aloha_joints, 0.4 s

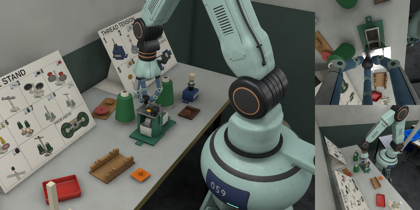R joints 90 23 123 15 35 -163, -13 -406 136, 1 0 -100, 49 87 0, 21, tips 0 -18 146, 16 9 147, -16 9 146. Torso joints 277. Base. Camera 806 410 808, -63 -58 -52, -69 72 3
[1.569, 0.398, 2.148, 0.259, 0.609, -2.841, 0.15, 0.000, -0.018, 0.146, 0.016, 0.009, 0.147, -0.016, 0.009, 0.146, 0.277, 0.000, 0.000, 0.000]

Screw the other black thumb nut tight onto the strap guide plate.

[1.567, 0.413, 2.154, 0.267, 0.588, -2.848, 0.05, 0.000, -0.010, 0.142, 0.004, 0.002, 0.141, -0.005, 0.003, 0.141, 0.277, 0.000, 0.000, 0.000]
